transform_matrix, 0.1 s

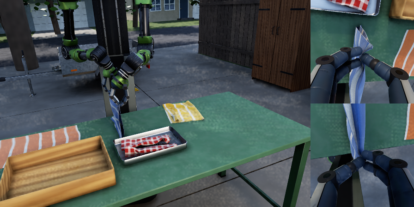R 262 -34 201, 4 -14 -99, 27 -95 15, 0, tips 0 -4 143, 12 7 145, -12 8 145. L 485 29 202, 4 -14 -99, 27 -95 14, 0, tips 0 6 142, 12 -8 145, -12 -7 145. Base. Camera 1649 111 673, -92 9 -39, 12 99 -5
right matrix: 0.963 0.267 0.042 0.262 0.271 -0.952 -0.143 -0.034 0.002 0.149 -0.989 0.201; gripper: 0.000; thumb: 0.000 -0.004 0.143; index: 0.012 0.007 0.145; middle: -0.012 0.008 0.145
left matrix: 0.963 0.268 0.038 0.485 0.271 -0.953 -0.137 0.029 -0.001 0.142 -0.990 0.202; gripper: 0.000; thumb: 0.000 0.006 0.142; index: 0.012 -0.008 0.145; middle: -0.012 -0.007 0.145
base: 0.000 0.000 0.000

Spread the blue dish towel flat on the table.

right matrix: 0.962 0.262 0.073 0.254 0.271 -0.942 -0.196 -0.006 0.017 0.208 -0.978 0.175; thumb: 0.000 0.005 0.139; index: 0.012 -0.001 0.142; middle: -0.012 0.000 0.142
left matrix: 0.963 0.265 0.057 0.477 0.271 -0.943 -0.194 0.058 0.002 0.202 -0.979 0.176; thumb: 0.000 -0.002 0.139; index: 0.012 -0.001 0.141; middle: -0.012 0.000 0.142
